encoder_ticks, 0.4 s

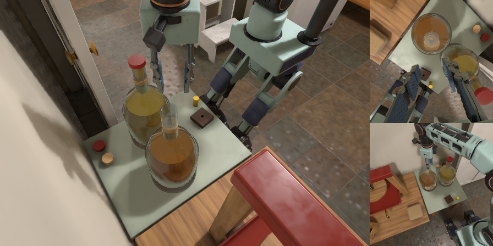R joints -2 30 26 69 -13 84 -29, 553 172 418, 0 0 -100, 82 -57 0, 46. Torso joints 326. Base. Camera 744 484 790, -33 -46 -83, -82 57 1
2025,2387,2347,2829,1902,3006,1719,46,326,0,0,2048

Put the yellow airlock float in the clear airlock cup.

2106,2287,2345,3104,1937,2827,1681,46,326,0,0,2048
